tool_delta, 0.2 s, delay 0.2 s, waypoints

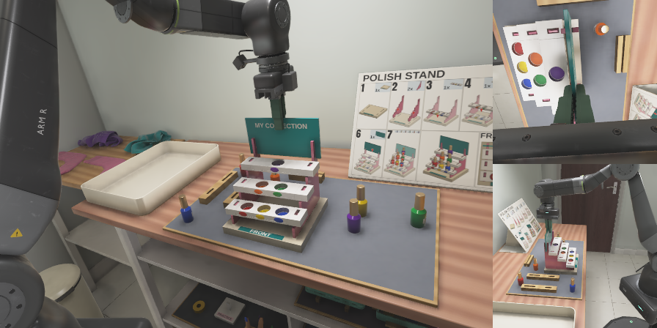R 45 212 662, 0 100 0, 50 0 86, 3. Base. Camera 436, -7 41 91, 99 16 0

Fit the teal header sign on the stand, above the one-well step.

R500500503500499500497 B500500500
